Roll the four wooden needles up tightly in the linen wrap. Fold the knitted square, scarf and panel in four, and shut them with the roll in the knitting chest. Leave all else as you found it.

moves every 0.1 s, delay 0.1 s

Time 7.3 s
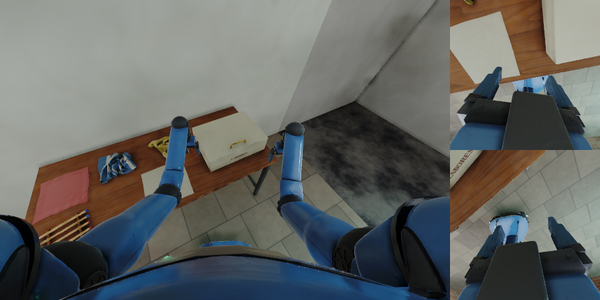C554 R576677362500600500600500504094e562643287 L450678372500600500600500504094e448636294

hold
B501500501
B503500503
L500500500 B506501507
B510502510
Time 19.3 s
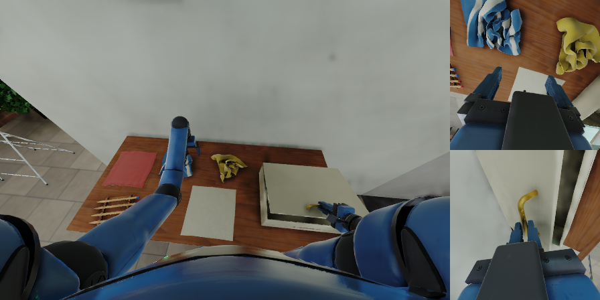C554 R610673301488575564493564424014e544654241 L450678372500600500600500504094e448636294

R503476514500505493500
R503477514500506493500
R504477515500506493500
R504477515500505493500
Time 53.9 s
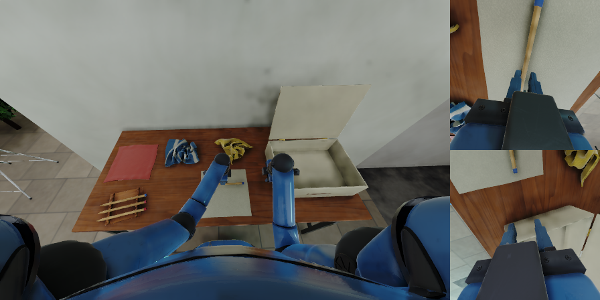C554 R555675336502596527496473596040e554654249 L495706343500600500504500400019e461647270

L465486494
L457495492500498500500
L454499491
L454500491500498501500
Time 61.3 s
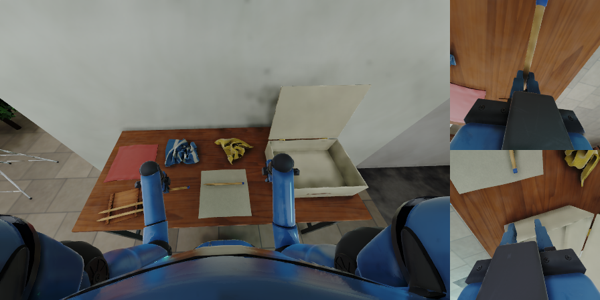C554 R555675337502596527496473596040e554654249 L423700326500600500515500401011e444654250

L546500507501502500500
L546500507500503500500
L547500507500503499500
L547500508500502499500
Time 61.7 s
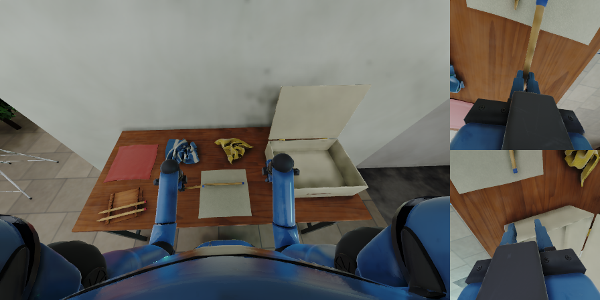C554 R555675337502596527496473596040e554654249 L446700329499600500510500401011e447654251

L546501508500502499500
L546501507500502499500
L547500507500502499500
L547500507500503500500
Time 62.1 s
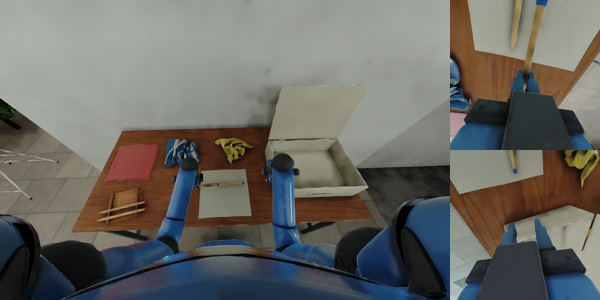C554 R555675336502596527496473596040e554654249 L467700332500600500507500400011e451653256

L546502507
L545509506500502499500
L542516505
L535521504
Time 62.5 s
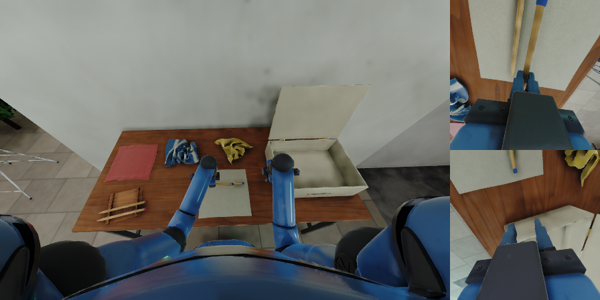C554 R555675336502596527496473596040e554654249 L487703335499600500504500400011e457651263

L529523502
L521520501
L514516501
L507512500
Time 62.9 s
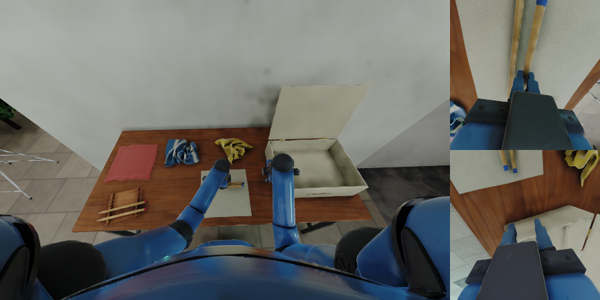C554 R555675336502596527496473596040e554654249 L498712336500600500504500400011e461649266

L502509500
L499507500
L499505500
L500504500
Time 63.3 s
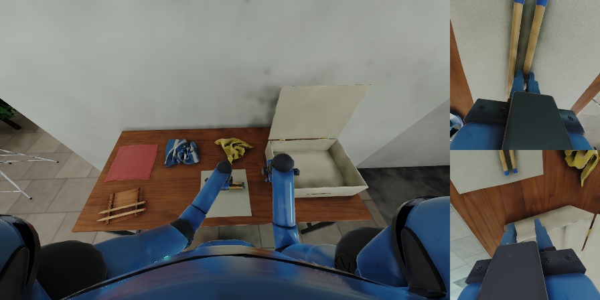C554 R555675336502596527496473596040e554654249 L499716336500600500504500400011e461649266

L500503500
L500502500
hold
hold
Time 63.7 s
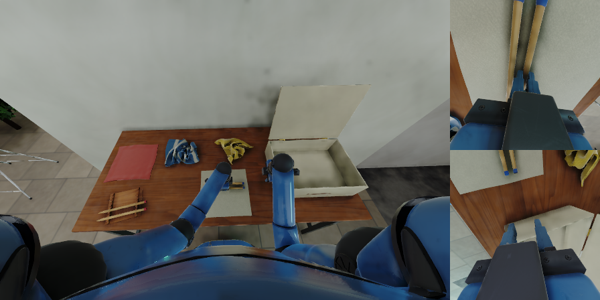C554 R555675337502596527496473596040e554654249 L499717336501600500504500400011e461649266

hold
L500500500500500501510
L500500500500500501508
hold
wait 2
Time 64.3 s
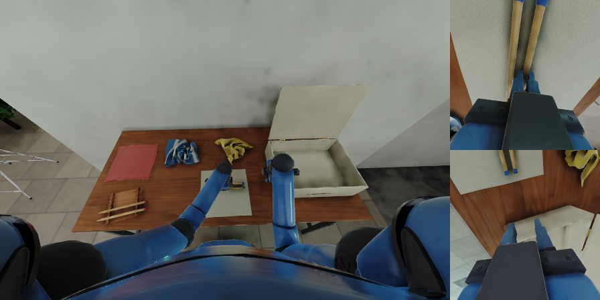C554 R555675337502596527496473596040e554654249 L499717336500600500504500400018e461649266

L500500500
hold
hold
hold
L500497500
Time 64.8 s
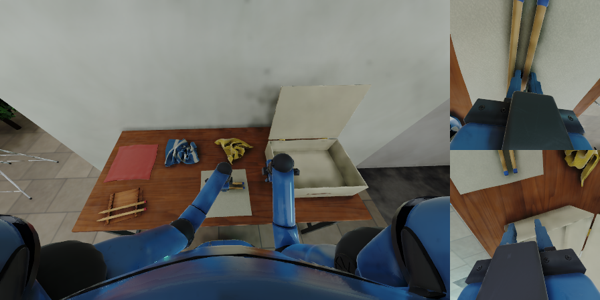C554 R555675336502596527496473596040e554654249 L499718336500600500504500400019e461649266

L500493500
L500489500
L500487500
L500491500
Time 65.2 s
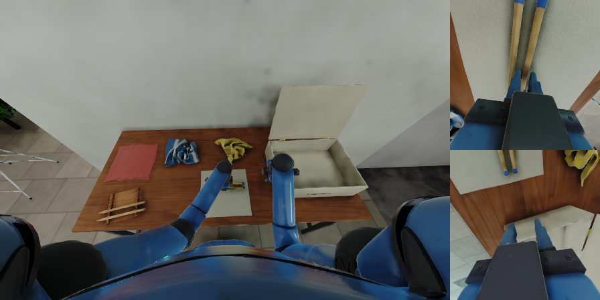C554 R555675336502596527496473596040e554654249 L499714336500600500504500400019e461649266

hold
hold
hold
L497492500
L493484499500500500503
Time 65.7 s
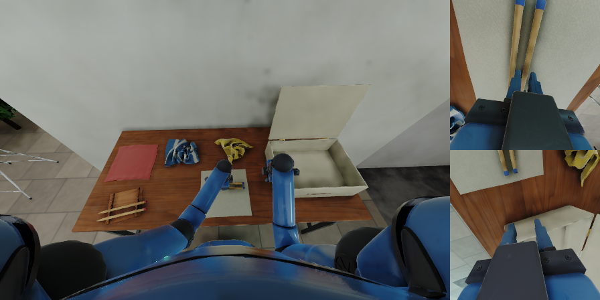C554 R555675336502596527496473596040e554654249 L499713336500600500504500400019e461649266

L487478498
L480477497
L469484494500499500500
L459492492500498500500
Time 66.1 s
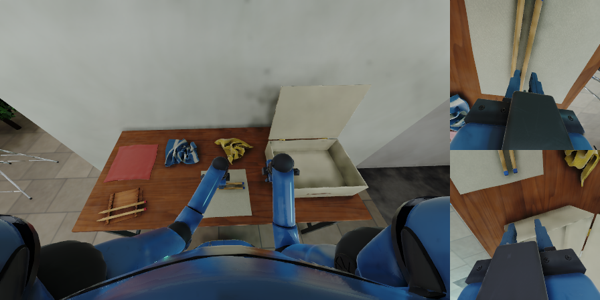C554 R555675337502596527496473596040e554654249 L492703335500600500504500400022e457651262

L455498490500498500500
L455500490500498500500
L455500490500498501500
L456500491500498501500
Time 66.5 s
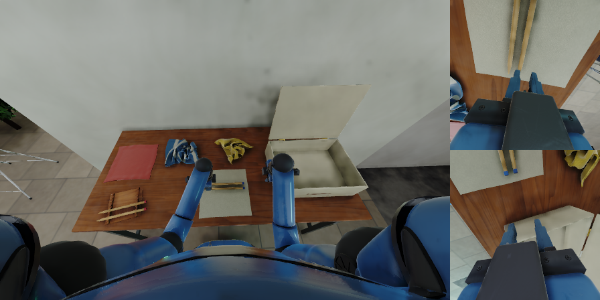C554 R555675337502596527496473596040e554654249 L473702331501600501507501400022e450653253

L456500491500498501500
L455500491500498500503
L455500490500498500500
L455500490500497501500
